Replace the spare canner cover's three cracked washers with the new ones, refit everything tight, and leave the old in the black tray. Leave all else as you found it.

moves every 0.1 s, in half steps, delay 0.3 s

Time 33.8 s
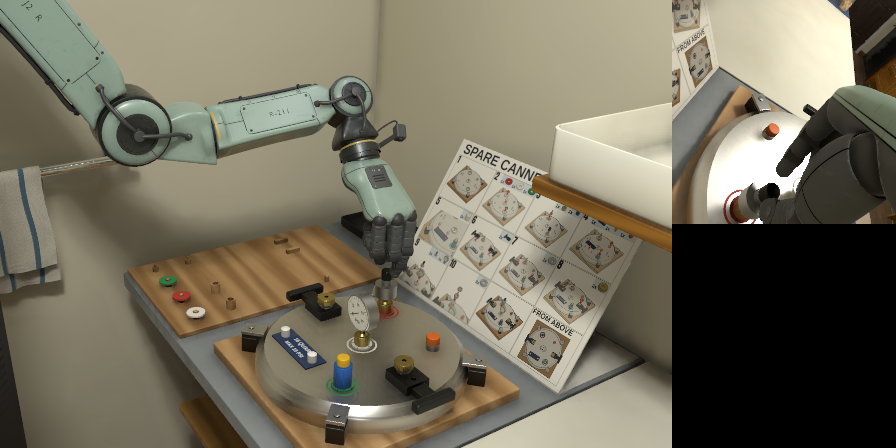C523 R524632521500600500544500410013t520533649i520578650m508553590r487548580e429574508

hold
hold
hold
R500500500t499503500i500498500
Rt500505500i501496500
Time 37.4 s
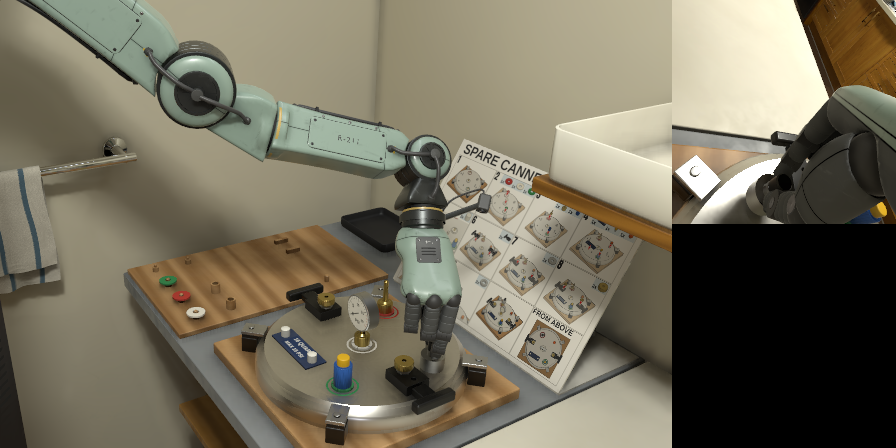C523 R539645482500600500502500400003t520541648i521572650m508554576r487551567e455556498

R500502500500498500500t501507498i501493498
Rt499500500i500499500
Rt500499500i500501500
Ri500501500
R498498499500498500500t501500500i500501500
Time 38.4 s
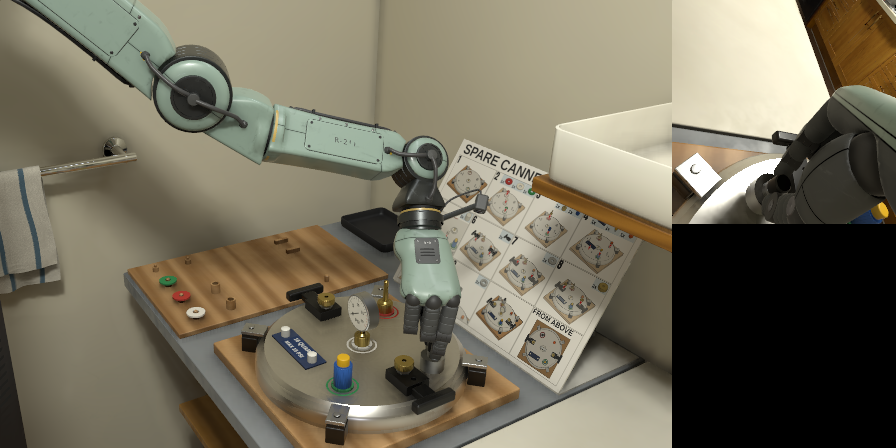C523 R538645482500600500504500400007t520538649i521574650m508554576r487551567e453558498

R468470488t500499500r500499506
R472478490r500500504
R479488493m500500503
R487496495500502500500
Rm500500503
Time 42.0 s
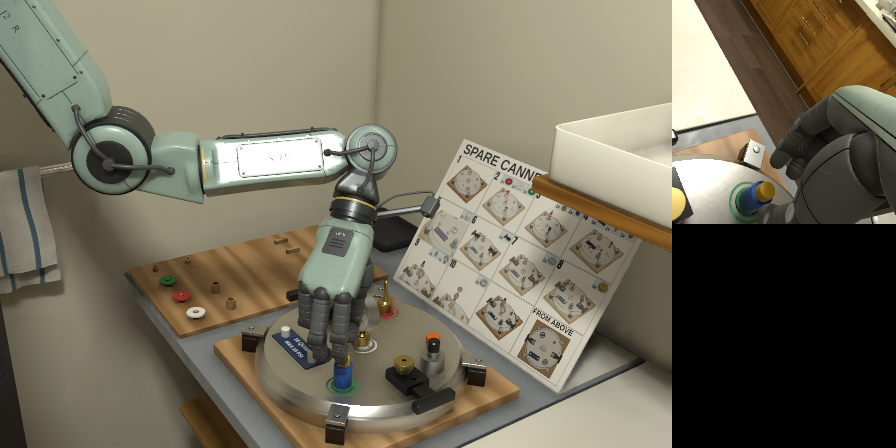C523 R505637470500600500459500409035t520529649i530583650m508583650r487549579e429577490

R498512499i500501500
R498522499r500500501
R498530499
R500530500
R500528500
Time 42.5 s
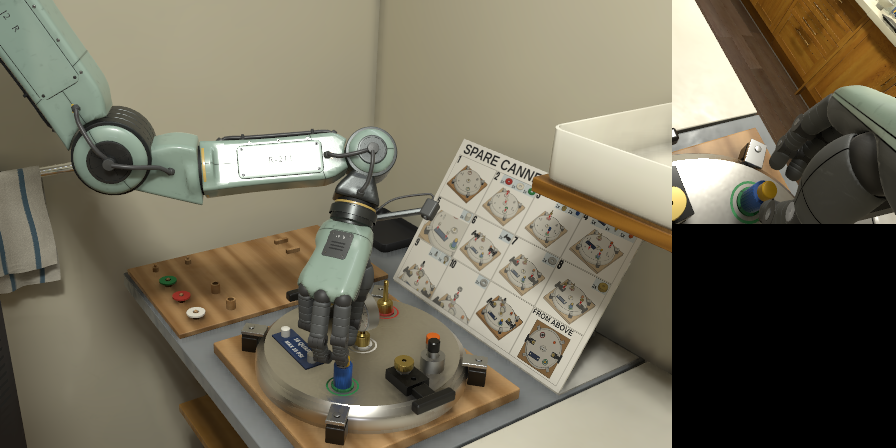C523 R505639470500600500459500409032t520531649i531582650m508582650r487548579e428577490

R500520500
R500510500
R500504500
hold
hold
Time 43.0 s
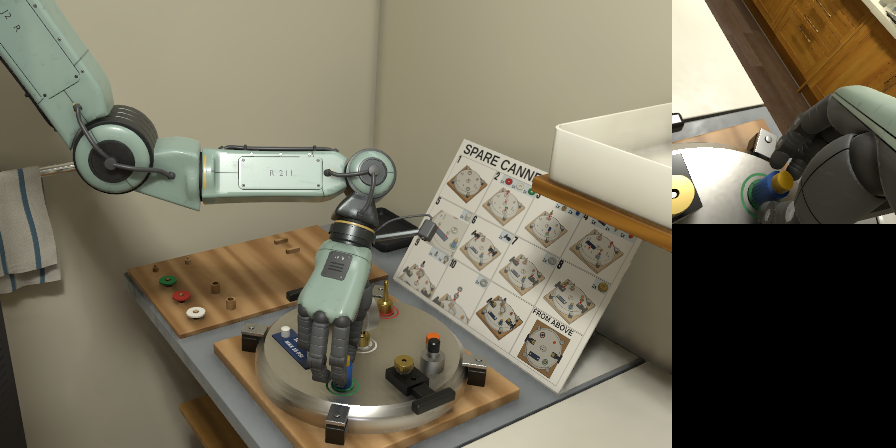C523 R505646470500600500459500409032t520531649i531582650m508582650r487549580e429577490

hold
Rt500504500i500497500m500496500
Rt500505500i500496500m500494500
Rt500505500i500496500m500494499
Rt500504500i500496500m500494499
R500500500500498500500t500499500i500496500m500495500
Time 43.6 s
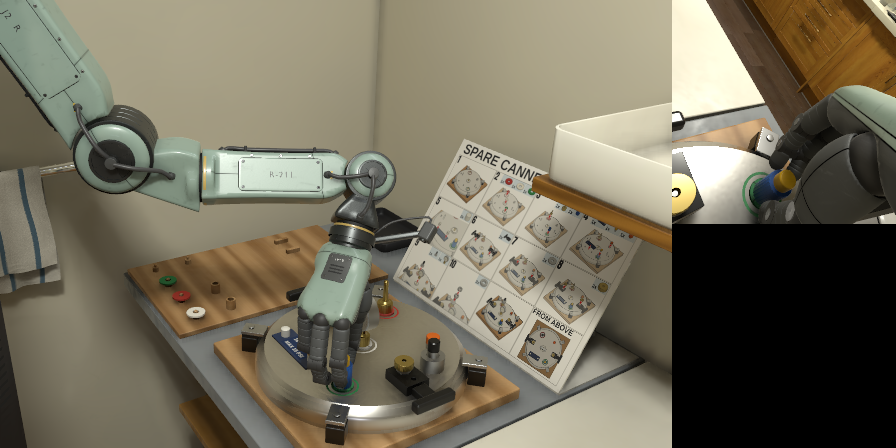C523 R505647470500600500459500409029t520532649i531580650m508580650r487549580e429577490

R500500500500496500500i500496500m500496500
R498500499500494500500i500501500m500495500
R500500500500490500500i500501500m500495500
R499500502500480500500t500501500i500499500m499500500
R500500500500468500500t501511498i499494499m500497498r500500499
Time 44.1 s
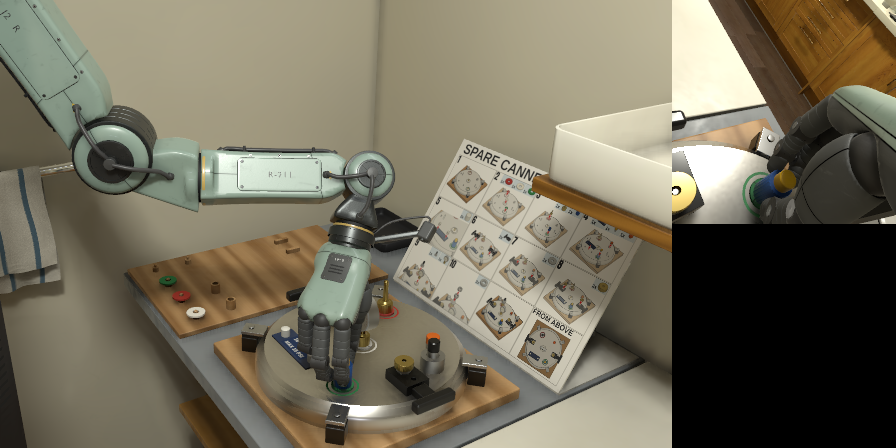C523 R505647470500600500461500408021t520534649i531575650m508572650r487549580e429577490

R500500500498450499500t501518495i499491497m500493496r500500496
R498500499498436499500t502523492i498488496m500490495
R499500497501426498500t502521493r500500496
R499498497501422498500t502525491i498486495m499488494r500500497
R499498497501422498500t502528490i498485495m499487494r500500497
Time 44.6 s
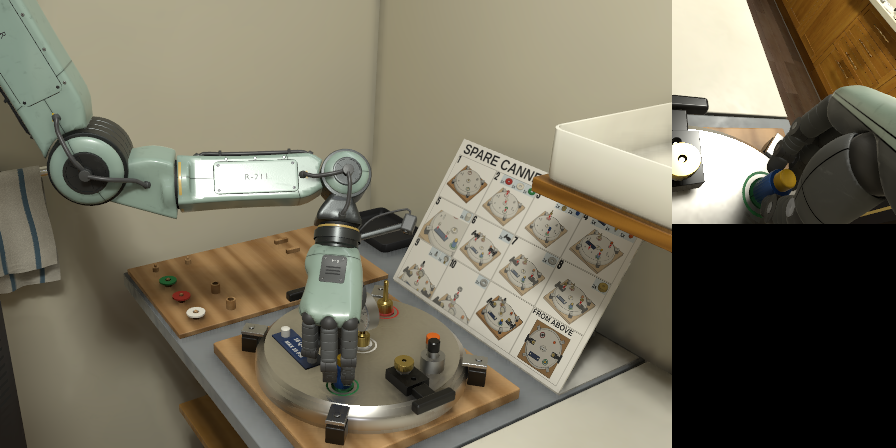C523 R505647470499600500492500400016t520537648i531575650m508570649r487549577e420581490

R501498498500426500500t502529489i497484495r500501497
R501498498499432497500r500501497
R501498498501436498500r500501497
R500498500501440498500
R500498500501444498500i497483494r500501498
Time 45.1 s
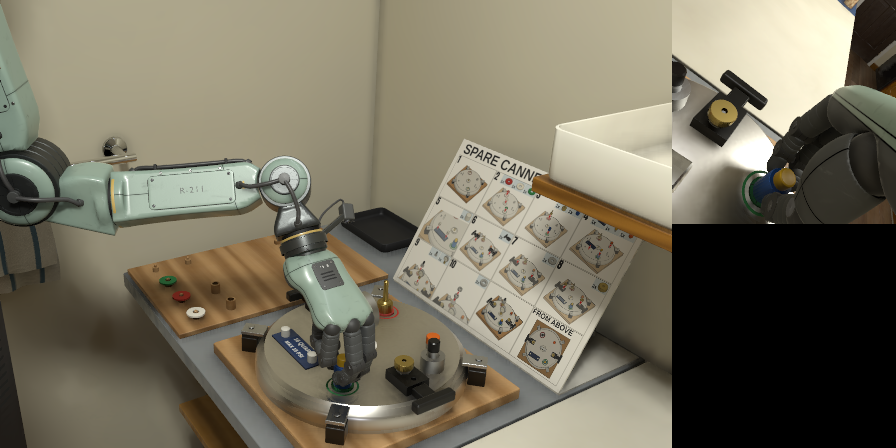C523 R505647470499600500560500420014t520538648i531575650m508569649r487549572e399587486

R500498500500448500500
R500498500500450500500r500501498
R500498500500450500500
R500498500500448500500
R500498500500448500500
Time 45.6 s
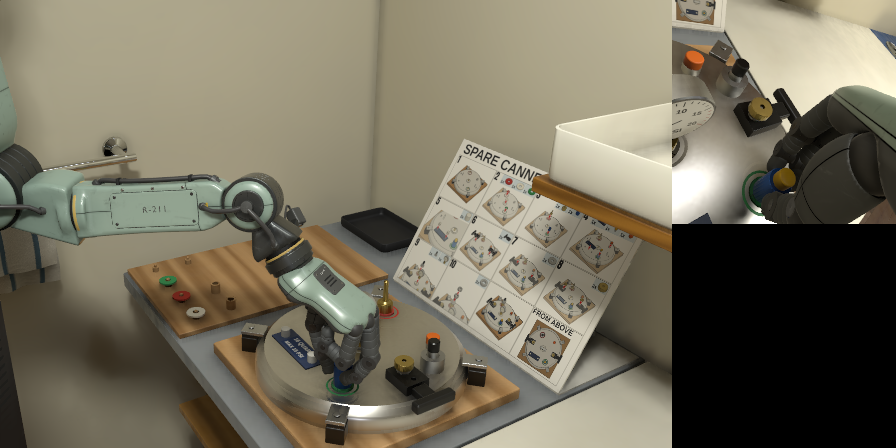C523 R505647469500600500593500462014t520538648i531575650m508569649r487551568e390588484

R500498500500450500500
R499498502502448501500
R499498502502444501500
R499500502500444500500
R499500502499442502500
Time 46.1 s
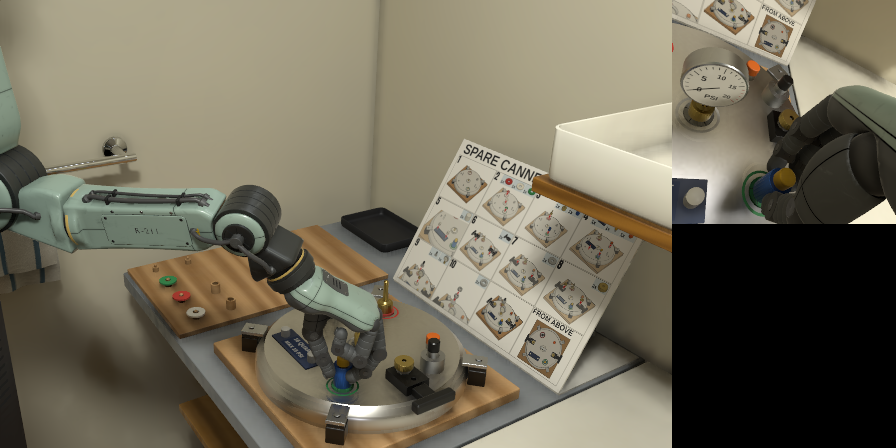C523 R506647469500600500600500510014t520538648i531575650m508569649r487551567e392588482

R499498502499436502500
R499500502501430503500
R499500502501424503500
R498500504499418502500
R498500504500416500500
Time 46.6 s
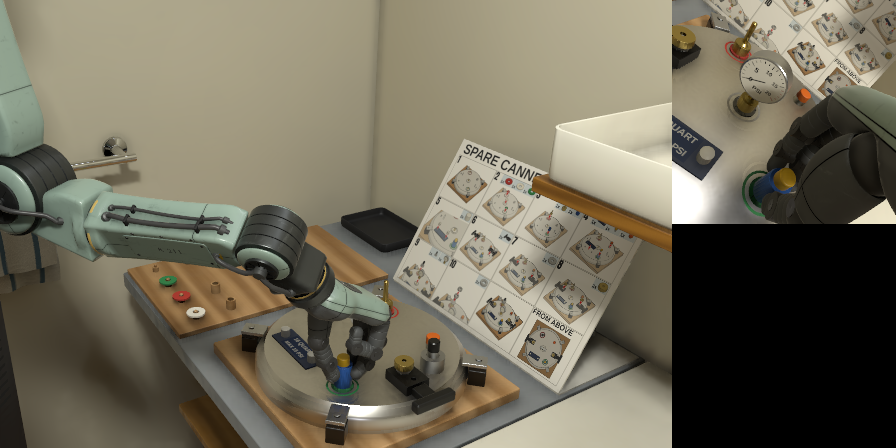C523 R506647469501600500578500562014t520538648i531575650m508569649r487551567e403586477

R496500503501414503500
R496498503499414502500
R496498503499416502500
R496498503499424502500
R496498500499438502500
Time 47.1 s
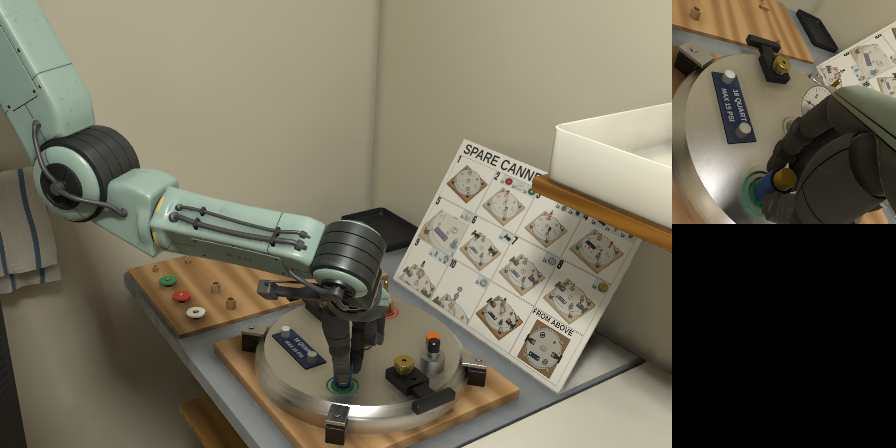C523 R507647470501600500511500599014t520538648i531575650m508569649r487551567e426577468

R496498500499456502500
R496498500497472501500
R496498500497486501500
hold
hold
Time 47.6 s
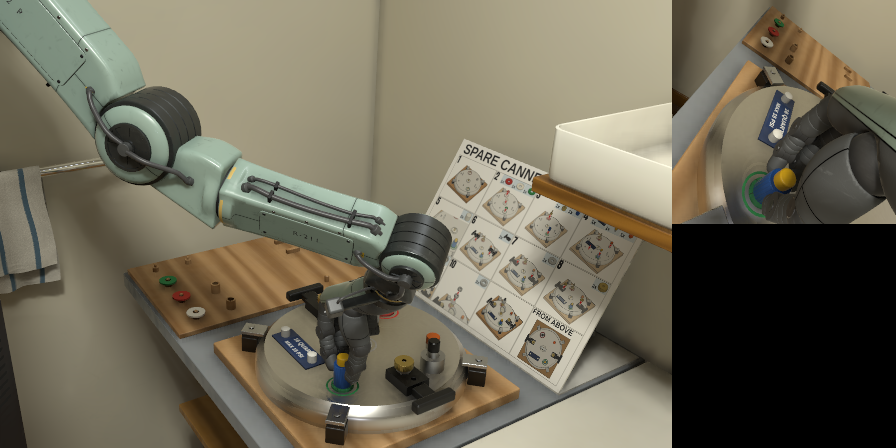C523 R507647470500600501454499589014t520538648i531574650m508569649r487551567e446564466

R498498499t501522493i498487496m499491496
R499498502498504499500t500508498i499496499m500497499
R499500502498506499500t500499500i500501500m500501500
R500500500498510499500
R500500500500522500500t501500500i500501500m500501500
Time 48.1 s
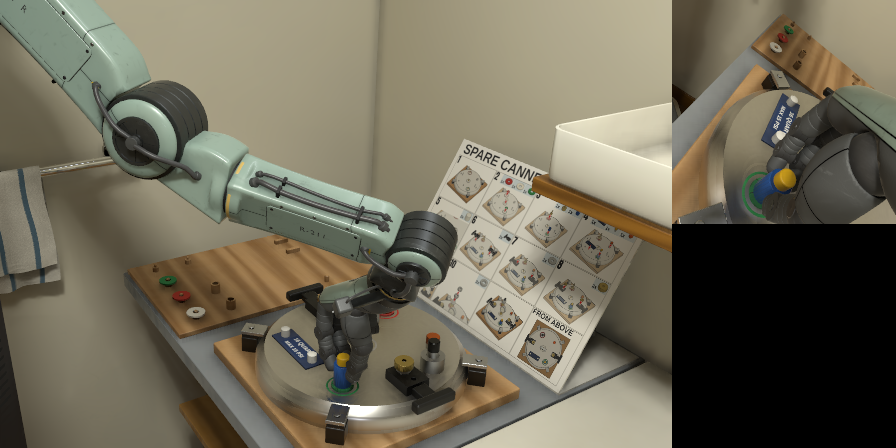C523 R507646470499600501451499587015t519538648i531574650m507569649r487551567e448562467

R501500498500536500500i500501500m500501500
R499500497498552499500t501499500i500503500m500503500
R499500497498566499500t501494500i500507500m500509500r500499504
R497500496500578500500i500505500m500509500r500497507
R498500499501586498500i500502500r500498509
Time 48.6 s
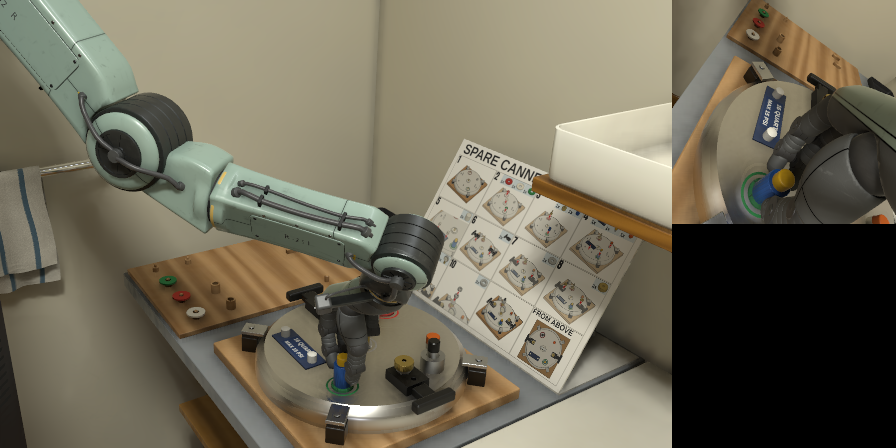C523 R507646470500600500471500596020t519535649i531577650m508571650r487551567e443566466

R498500499501588498500t500501500m500503500r500499507
R498500499500588500500r500500505
R497500496498584499500
R498500499499578497500
R498500499499572497500r500500501
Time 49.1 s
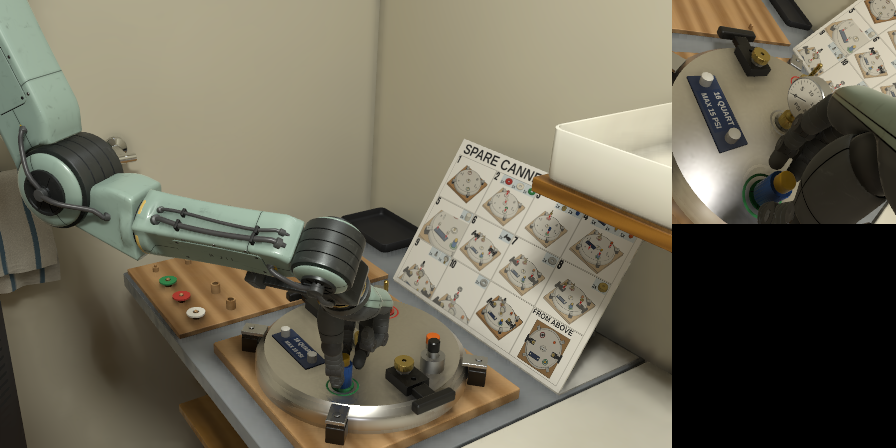C523 R506646470499600501545500589032t520530649i531582650m508581649r487548577e420580470

R498500499498568499500
R498500499498564499500
R500500500499558497500
R500500500499554497500
R498500499498552499500
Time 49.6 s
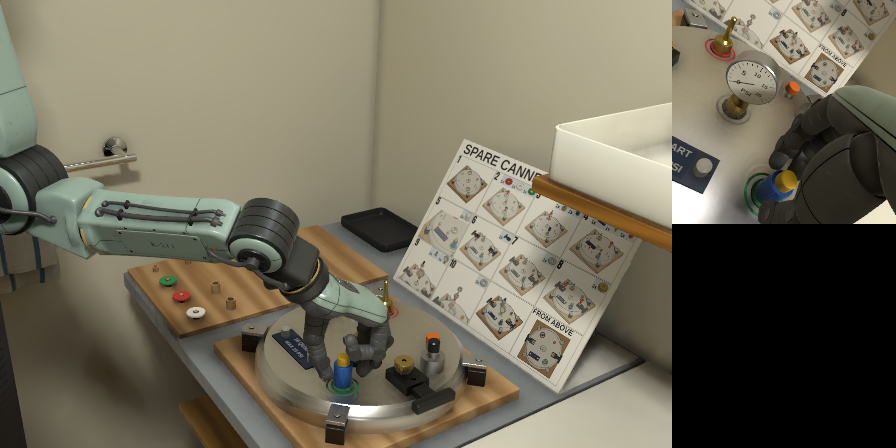C523 R506646470499600501592501539031t520531649i531581650m508581649r487548580e400587479

R498500499498552499500
R500500500498552499500
R499500502498552499500
R499500502500552500500
R499500502500552500500
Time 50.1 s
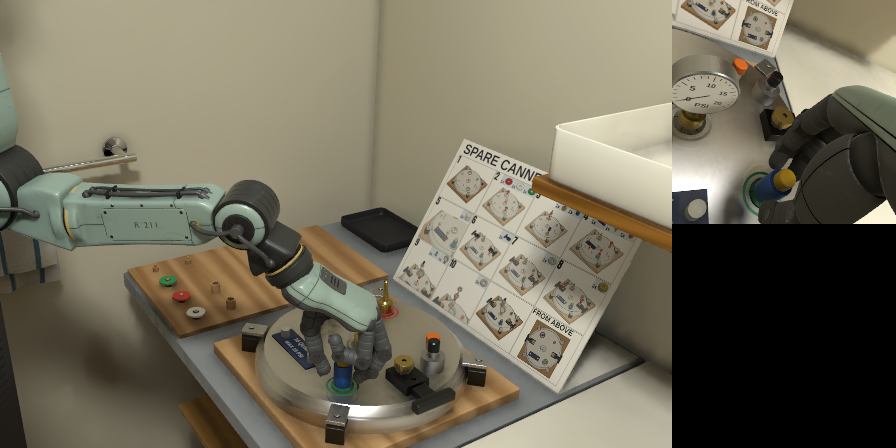C523 R505646469500600501599500488031t520531649i531581650m508581649r487548580e391588483

R499500502499552502500
R499500502499552502500
R499500502500558500500
R501500503500562500500
R501500503500566500500
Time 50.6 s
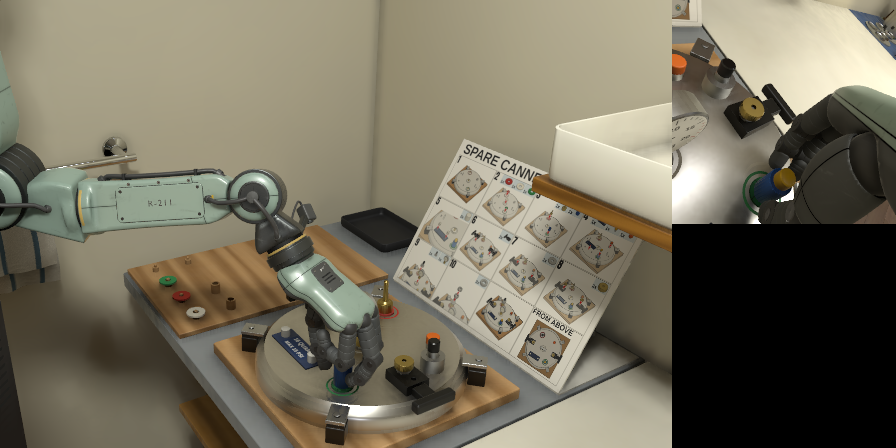C523 R505646470500600500584500446031t520531649i531581650m508581649r487548580e391588484

R501500503499572502500
R499500502501578503500
R501500503502582501500
R501500503501584503500
R501500503501576503500
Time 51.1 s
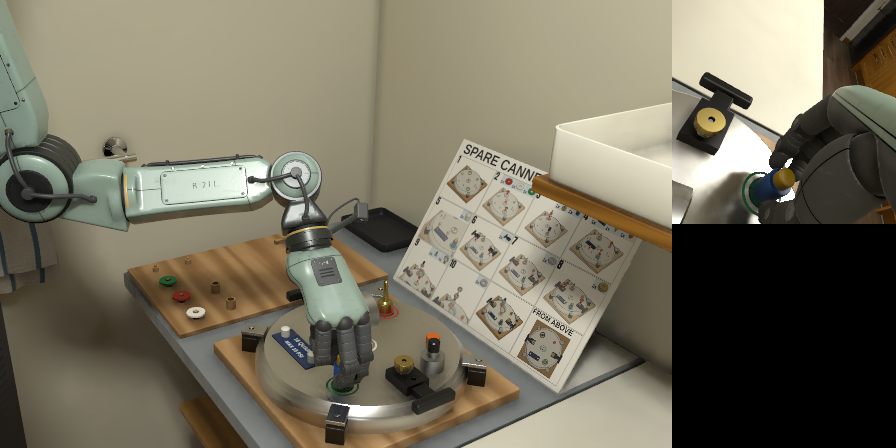C523 R505646470501600500531499405031t520531649i531581650m508581649r487548580e403586487

R502500501501562503500
R500500500501544503500
R500498500502528501500
R499500502502514501500
hold
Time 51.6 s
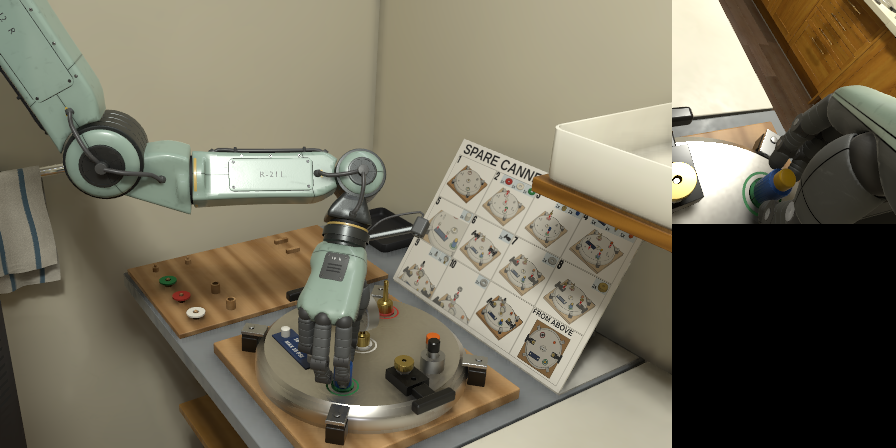C523 R505646471501600499468500405031t520531649i531581650m508581649r487548580e426578491

hold
hold
Rt499503500i500496500m500497500
Rt499505500i500494500m500496500
Ri500494500m500496500
R498500499500498500500t500504500i500494500m501496500
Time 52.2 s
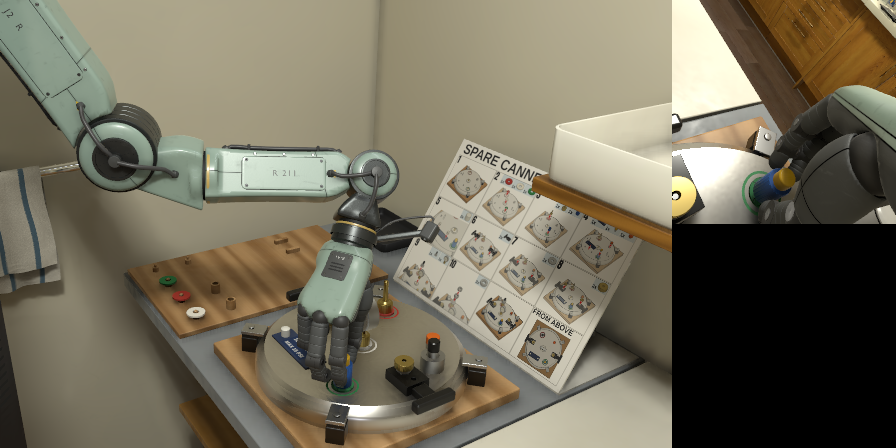C523 R505646471500600500456500410031t520531649i531581650m508581649r487548580e430576491

Rt500504500i499499499m501496500
R500500500500498500500t500499500i499500499m500496500
R500500500500494500500m500496500
R500500500500490500500m500496501
R500498500500480500500m500495500
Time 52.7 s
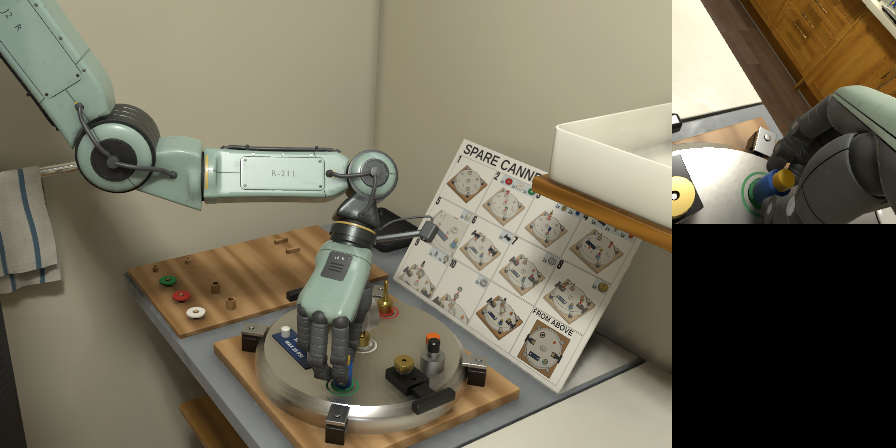C523 R505646471500600500457500410020t519536649i531576650m509574650r487548580e430576490

R500498500500466500500t501506499i500498500m500499499
R500500500500450500500t501515496i499494498m499495496r500500497
R500500500501438498500t502522493i499490497m499492495r500500496
R499500497499426497500i499489497
R499498497499420497500t502521493i498488496m500491496r500500497
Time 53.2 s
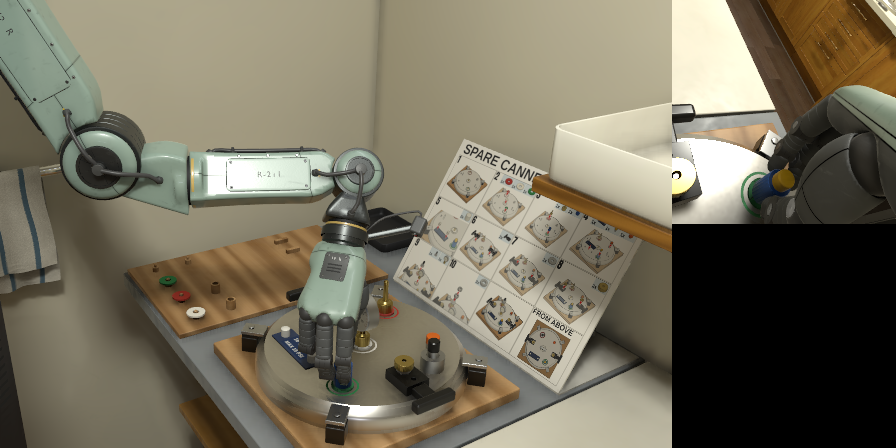C523 R505646470499600500477500403018t519536649i531576650m508571650r487548580e425579490

R501498498500422500500t502522493i498487496m500490496r500500497
R501500498500424500500r500500497
R501498498501430498500r500501497
R502498501499438497500t502523492i498487496r500501497
R502500501499442497500
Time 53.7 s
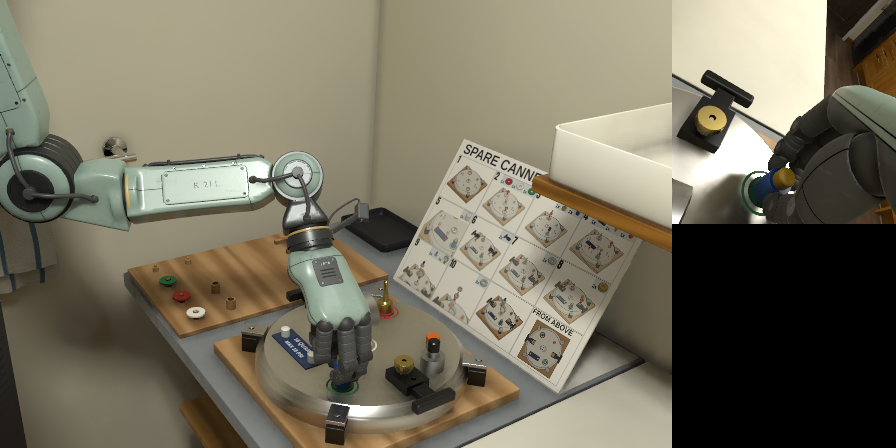C523 R505646470499600500546501411015t519539648i531576650m508570649r487548574e404586487

R502498501501442498500r500501497
R502498501500446500500
R502500501500448500500
R502500501500448500500r500502499
R501498503502448501500
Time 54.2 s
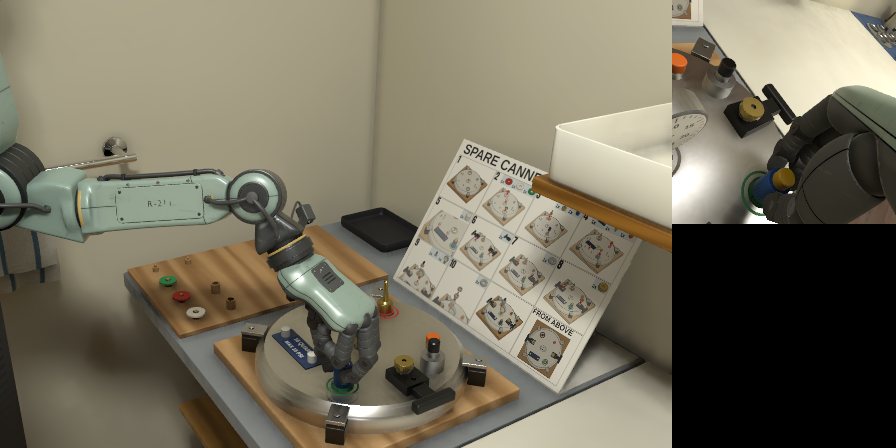C523 R505646469500600500587500452014t519539648i531576650m508570649r487550569e391588484

R501498503502450501500
R501500503500450500500
R501500503500446500500
R501498503502444501500
R501500503502444501500
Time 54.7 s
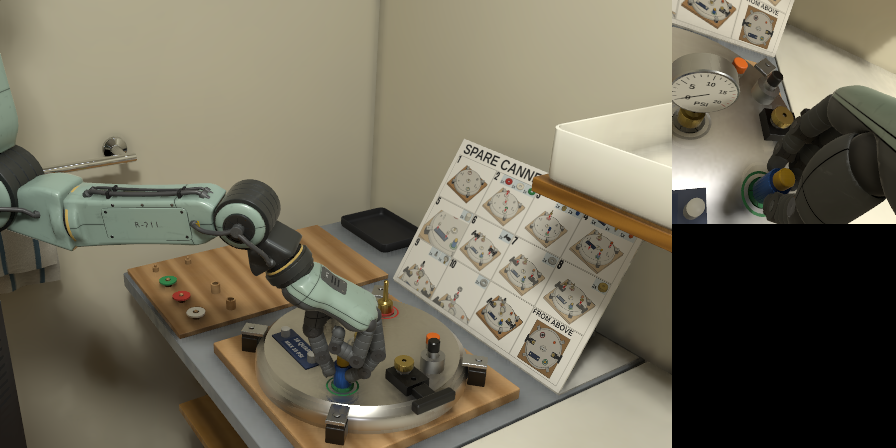C523 R506646469500600500600500498014t519539648i531575650m508570649r487552568e391588483

R501500503502440501500
R500498504501434503500
R500500504499430502500
R500500504499424502500
R498500504501418503500
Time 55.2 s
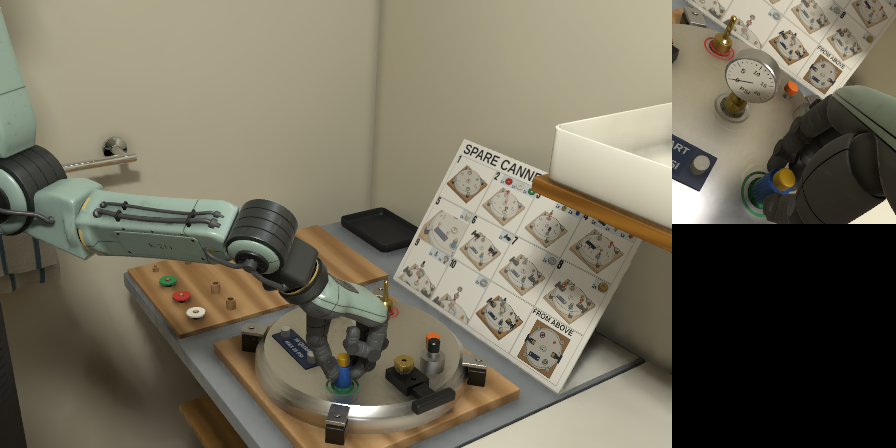C523 R506646469501600500586499551014t519539648i531575650m508569649r487552568e399587479

R498500504501414503500
R498500504501412503500
R498498504499412502500
R498498504499414502500
R496498503499424502500t504523492i498487495m499491496
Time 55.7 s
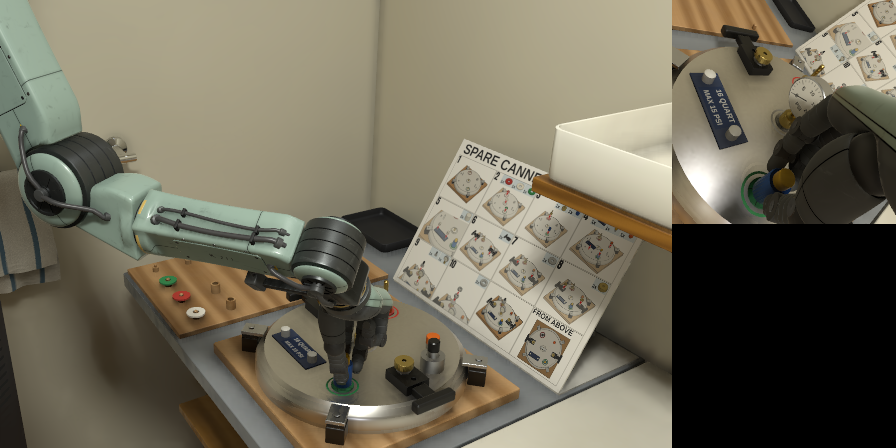C523 R507646470501600500527500596014t519539648i531575650m508569649r487552568e420580470

R496498503499438502500
R496498503500456500500
R497498501500472500500
R496498500499488502500
hold
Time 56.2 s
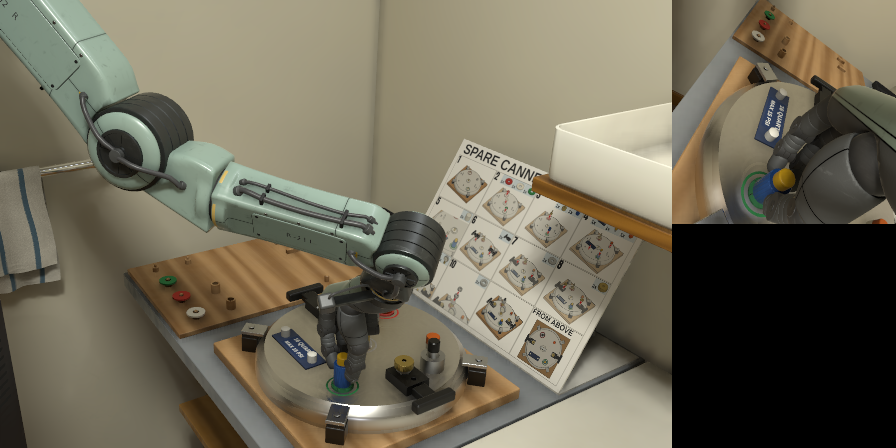C523 R507646470500600500459500591014t519539648i531575649m508569649r487552568e443566467

R496498500500500500500
hold
hold
R497498501t503518495i498490497m500495498
R500498500500504500500t501506498i499497499m500498499
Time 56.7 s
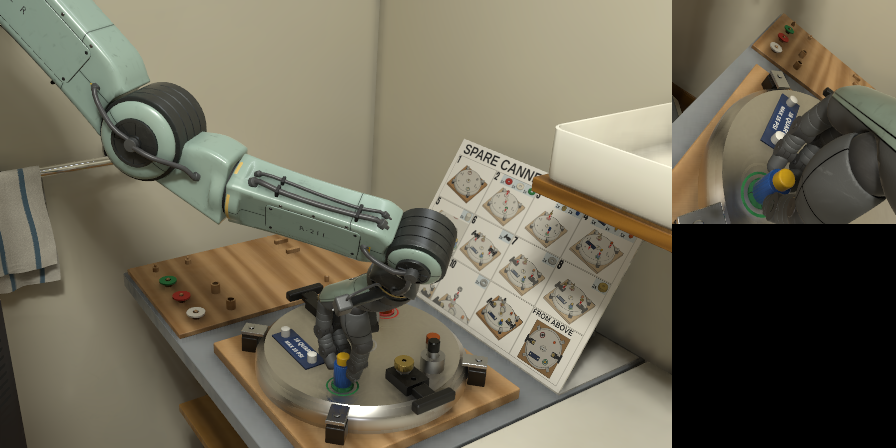C523 R507646470500600500450500587014t519538648i531575649m508569649r487552568e447563467

R500500500500508500500t500499500i500501500m500501500
R500500500500512500500
R500498500498522499500i500501500m500501500
R498500499498534499500t500500499i500501500
R499500497500552500500t500498500i500503500m500503500
R499500497500568500500t501495500i500506500m500509500r500498503
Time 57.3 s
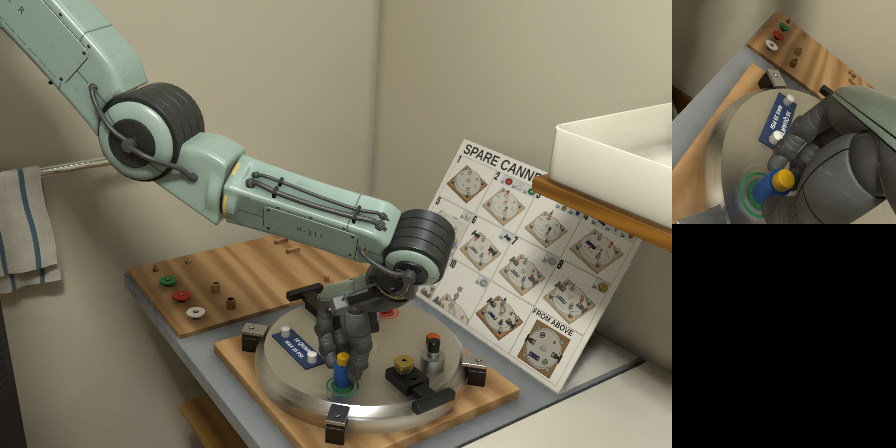C523 R507646471500600501454499589018t519536649i531576649m508570649r487552568e447563467

R497500496500578500500t502494500m500510500r500497507
R496500498501586498500t501497500i500502500r500497508
R498500499501588498500r500499507
R498500499501588498500t500501500i500499500r500500505
R499500497499584497500r500500503
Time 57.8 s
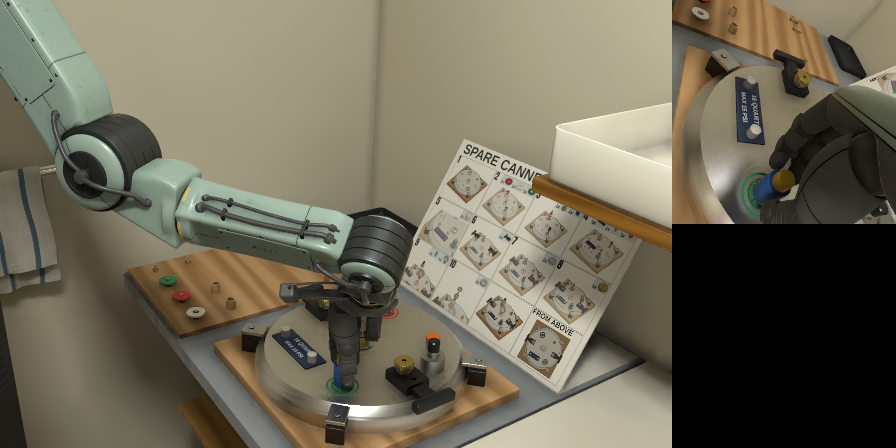C523 R507646470499600500505500600030t519531648i531582650m508579649r487550571e431574467

R498500499499580497500
R498500499498574499500
R498500499498566499500
R500500500499562497500
R498500499499560497500
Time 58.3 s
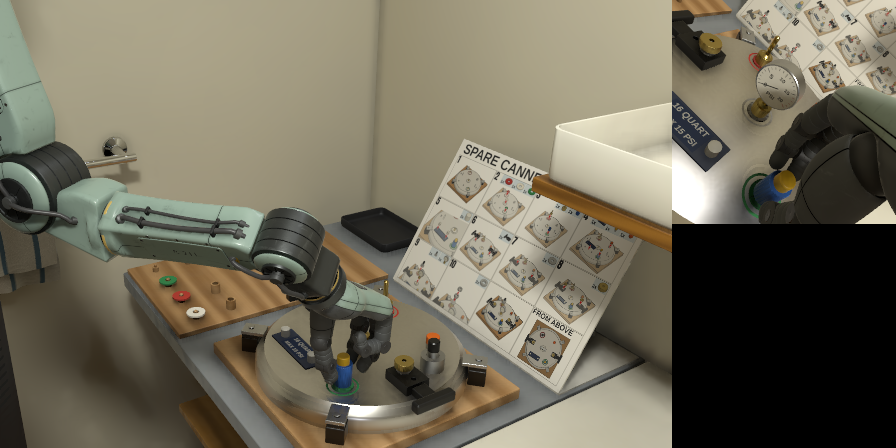C523 R506646470499600500575500566031t520531648i531581650m508581649r487549579e406585475

R498500499498556499500
R499498502498552499500
R499498502498552499500
R500500500499552497500
R497502501500552500500
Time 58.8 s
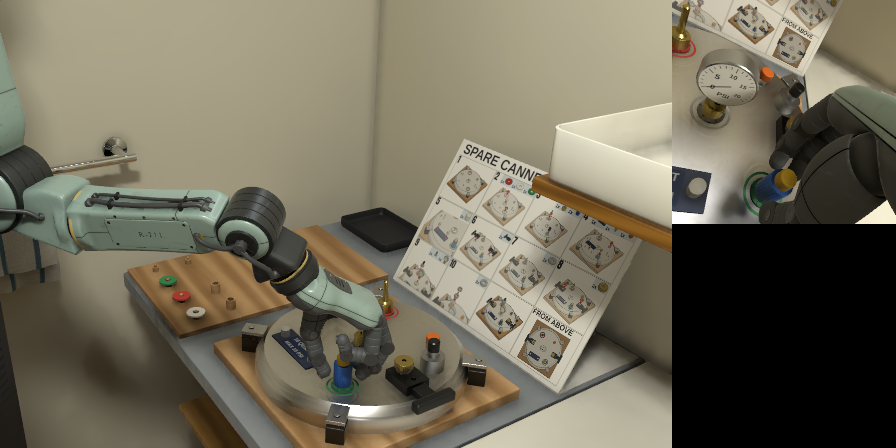C523 R506646469499600500599500513031t520531648i531581650m508581649r487549579e393588482

R497500501500552500500
R500498500498552499500
R501500503500552500500
R501500503500552500500
R499500502500556500500
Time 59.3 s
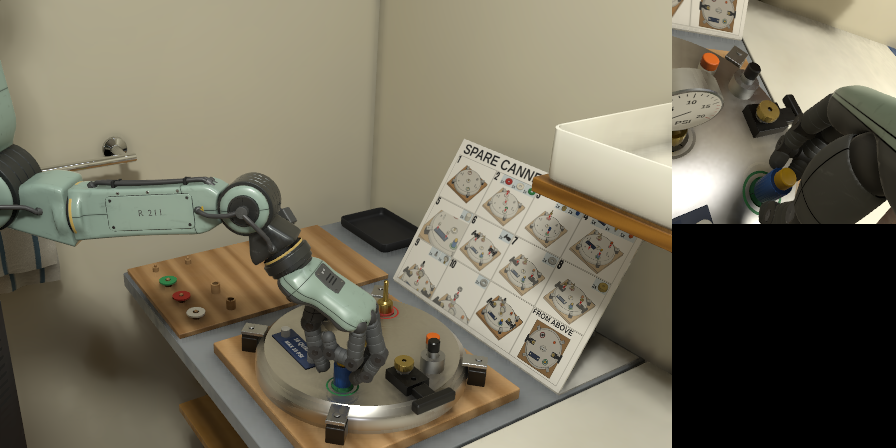C523 R505646470500600500595500468031t520531648i531581650m508581649r487549579e390588484

R499500502500562500500
R499500502499566502500
R501500503501572503500
R501500503502578501500
R501500503501584503500
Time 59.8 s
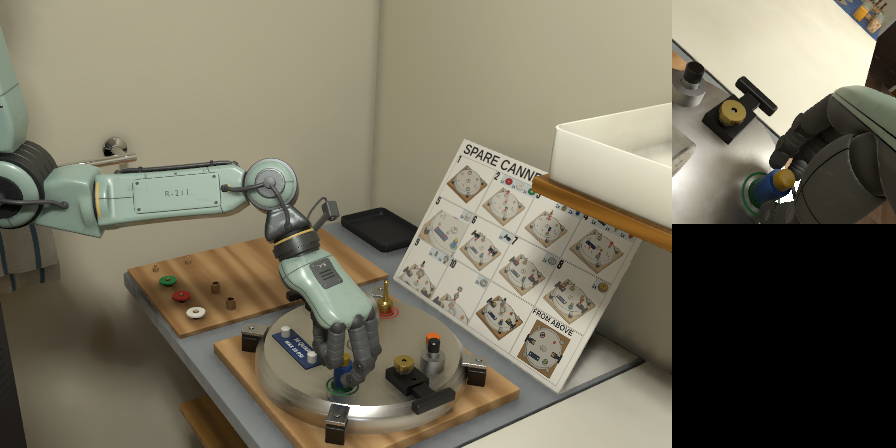C523 R505646470501600500562499421031t520531648i531581650m508581649r487549579e396588486

R501500503501584503500
R501500503501574503500
R501500503501562503500
R500498500501546503500
R500498500502528501500
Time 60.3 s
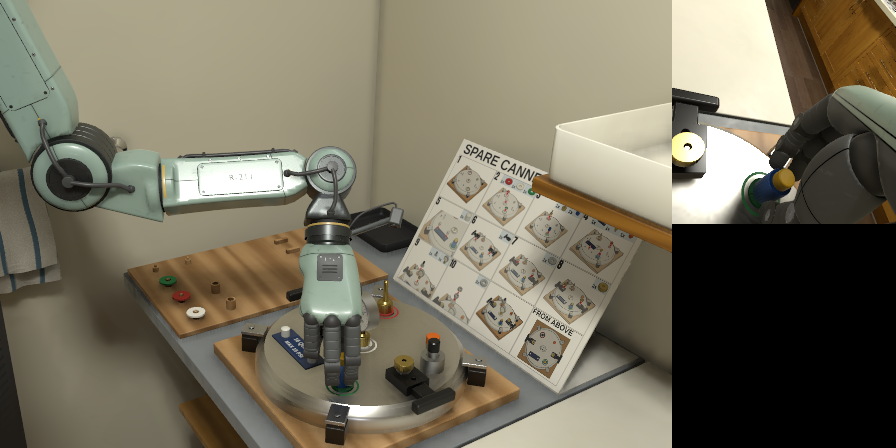C523 R505646470501600500492500400031t520531648i531581650m508581649r487549579e418582490

R500500500502514501500
hold
hold
hold
Rt500502500i500498500m500497500
